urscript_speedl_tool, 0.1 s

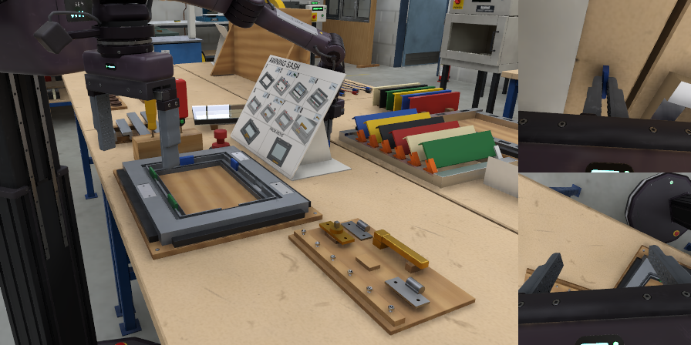R -157 185 541, 0 100 0, -82 0 57, 110. L 208 425 1344, 0 100 0, 78 0 63, 6. Base. Camera 452, 0 37 93, 100 0 0

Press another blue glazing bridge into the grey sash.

speedl(in_tool([0.000, 0.000, 0.000, 0.00, 0.00, 0.00]), a=5) # right
rq_move(0) # right
speedl(in_tool([0.001, -0.005, -0.014, 0.00, 0.00, 0.00]), a=5) # left
rq_move(254) # left
set_base([0.000, 0.000, 0.00])
